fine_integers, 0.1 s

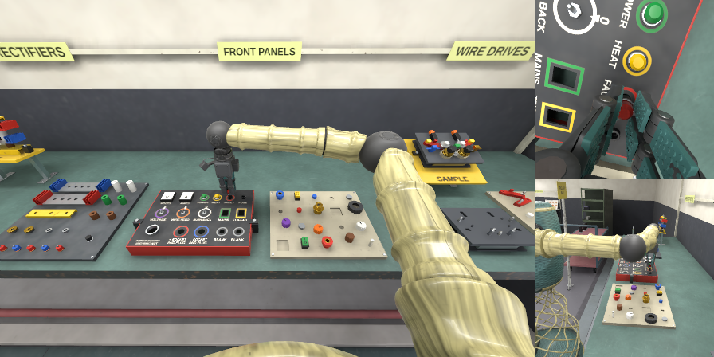R 759 4 898, 1 0 -100, 98 -21 1, 15. Base. Head -12 38. Camera 123 -18 1429, 77 -16 -61, -21 -98 0
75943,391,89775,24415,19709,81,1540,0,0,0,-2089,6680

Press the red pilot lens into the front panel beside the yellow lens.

75931,339,88851,24419,19711,70,33,1,-9,1,-2076,6676
